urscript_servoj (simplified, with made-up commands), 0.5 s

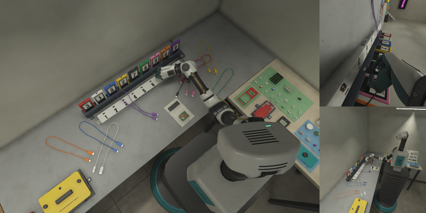R joints 25 17 80 68 -61 -124, 630 -226 77, 85 7 -53, -6 100 3, 6, tips 19 31 106, 18 59 108, 6 45 63, -10 43 56, -22 42 51. Torso joints 423. Base. Camera 94 194 1143, 29 -24 -93, -62 -78 1
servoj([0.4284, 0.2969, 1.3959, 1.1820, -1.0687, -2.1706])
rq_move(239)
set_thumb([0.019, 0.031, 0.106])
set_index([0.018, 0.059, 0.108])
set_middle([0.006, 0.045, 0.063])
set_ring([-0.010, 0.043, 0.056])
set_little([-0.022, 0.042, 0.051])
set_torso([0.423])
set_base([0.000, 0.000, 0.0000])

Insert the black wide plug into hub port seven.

servoj([0.4274, 0.2909, 1.3922, 1.1752, -1.0621, -2.1935])
rq_move(255)
set_thumb([0.018, 0.033, 0.105])
set_index([0.019, 0.053, 0.105])
set_ring([-0.010, 0.043, 0.057])
set_base([0.000, 0.000, -0.0002])
